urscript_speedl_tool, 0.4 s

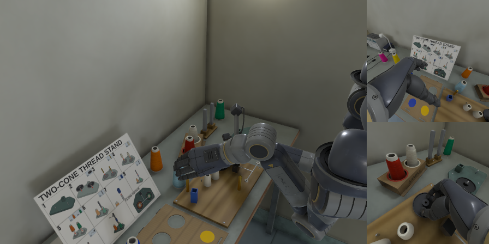R 141 846 1038, -50 87 2, 4 0 100, 17, tips 16 24 124, 15 68 125, 7 44 74, -10 41 66, -21 39 59. L 30 573 701, -15 80 58, 98 4 19, 96, tips 15 12 123, 21 -106 124, 4 -106 125, -13 -107 122, -28 -104 102. Base. Camera 865, -1 53 85, 100 2 0

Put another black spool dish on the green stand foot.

speedl(in_tool([-0.002, 0.000, 0.002, 0.00, 0.00, 0.00]), a=5) # right
rq_move(236) # right
set_thumb([-0.002, 0.014, 0.000]) # right
set_index([0.000, -0.011, 0.000]) # right
set_middle([0.000, 0.000, 0.000]) # right
set_ring([0.000, 0.000, 0.000]) # right
set_little([0.000, 0.000, 0.000]) # right
speedl(in_tool([0.000, 0.000, 0.000, 0.00, 0.00, 0.00]), a=5) # left
rq_move(0) # left
set_thumb([0.000, 0.000, 0.000]) # left
set_index([0.000, 0.000, 0.000]) # left
set_middle([0.000, 0.000, 0.000]) # left
set_ring([0.000, 0.000, 0.000]) # left
set_little([0.000, 0.000, 0.000]) # left
set_base([0.000, 0.000, 0.000])
